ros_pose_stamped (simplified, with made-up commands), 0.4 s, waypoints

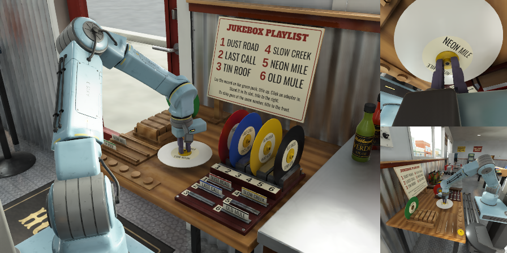R 529 169 47, -1 -1 -100, 92 -38 0, 13. Base. Camera -249 -561 647, 67 60 -44, 65 -76 -3
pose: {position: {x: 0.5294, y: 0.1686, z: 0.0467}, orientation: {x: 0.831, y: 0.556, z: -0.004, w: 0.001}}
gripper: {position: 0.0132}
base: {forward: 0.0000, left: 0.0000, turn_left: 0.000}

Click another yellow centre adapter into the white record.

pose: {position: {x: 0.5310, y: 0.1704, z: 0.0518}, orientation: {x: 0.922, y: 0.387, z: -0.004, w: 0.004}}
gripper: {position: 0.0065}
base: {forward: 0.0000, left: -0.0001, turn_left: 0.000}
